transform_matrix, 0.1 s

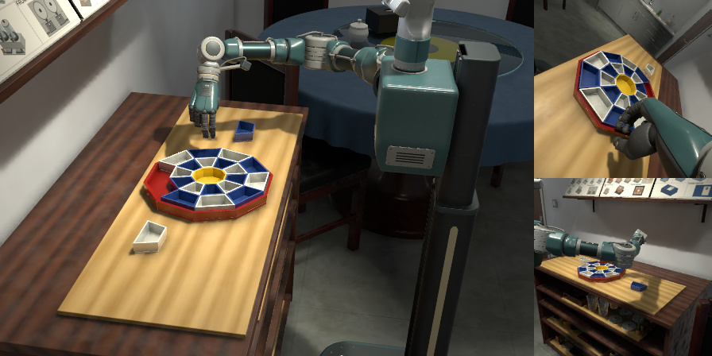R 555 -221 97, 1 -6 -100, -5 100 -6, 14, tips 15 33 125, 24 61 125, 6 61 125, -10 41 65, -22 40 58. Base. Camera 168 1489 944, 11 -86 -49, -99 -15 3
matrix: -0.999 -0.053 0.009 0.555 -0.053 0.997 -0.061 -0.221 -0.006 -0.062 -0.998 0.097; gripper: 0.014; thumb: 0.015 0.033 0.125; index: 0.024 0.061 0.125; middle: 0.006 0.061 0.125; ring: -0.010 0.041 0.065; little: -0.022 0.040 0.058
base: 0.000 0.000 0.000

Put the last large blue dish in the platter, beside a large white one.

matrix: -0.983 -0.182 0.010 0.524 -0.183 0.982 -0.043 -0.268 -0.002 -0.044 -0.999 0.094; gripper: 0.013; thumb: 0.015 0.032 0.125; ring: -0.010 0.040 0.066; little: -0.021 0.040 0.058
